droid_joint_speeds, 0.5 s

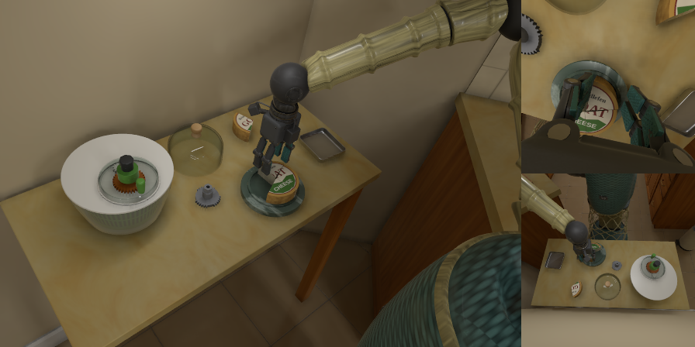R joints 129 24 54 112 119 62 55, 646 -4 888, 0 1 -100, 26 -97 -1, 60. Torso joints 487. Camera 75 480 1621, 53 -43 -73, -50 -86 14

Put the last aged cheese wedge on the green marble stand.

[-0.03, 0.07, 0.12, -0.14, -0.10, 0.04, -0.58, 0.35, 0.000]
